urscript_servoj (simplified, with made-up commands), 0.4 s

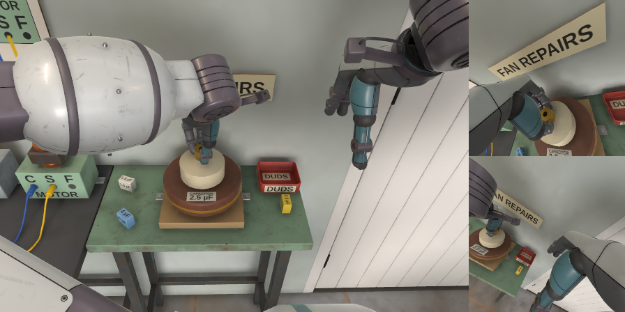R joints 154 27 -79 130 88 -101 102, 505 58 1120, 0 0 -100, 100 0 0, 119, tips 21 -14 152, 30 130 154, 6 130 155. L joints -2 116 42 132 69 -74 91, 639 312 959, 0 -1 -100, -91 -41 1, 23, tips 19 -36 153, 33 -79 154, 9 -78 153. Torso joints 292. Base. Camera 75 273 1432, 75 -5 -65, -3 -100 4
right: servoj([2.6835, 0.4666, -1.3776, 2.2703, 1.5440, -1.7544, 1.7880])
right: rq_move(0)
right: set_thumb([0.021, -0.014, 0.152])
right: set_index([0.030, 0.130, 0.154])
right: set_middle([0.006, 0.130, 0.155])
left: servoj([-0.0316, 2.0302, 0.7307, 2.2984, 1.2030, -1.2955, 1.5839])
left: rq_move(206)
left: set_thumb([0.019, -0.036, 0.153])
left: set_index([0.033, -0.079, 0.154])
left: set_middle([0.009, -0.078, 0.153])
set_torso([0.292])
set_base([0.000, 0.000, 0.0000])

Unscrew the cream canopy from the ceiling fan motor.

right: servoj([2.6838, 0.4675, -1.3765, 2.2705, 1.5442, -1.7539, 1.7879])
left: servoj([-0.1137, 2.3080, 0.7711, 2.1660, 1.4898, -1.6531, 2.3593])
left: rq_move(239)
left: set_thumb([0.024, -0.060, 0.145])
left: set_index([0.032, -0.069, 0.151])
left: set_middle([0.008, -0.071, 0.150])
set_base([0.000, 0.000, 0.0001])
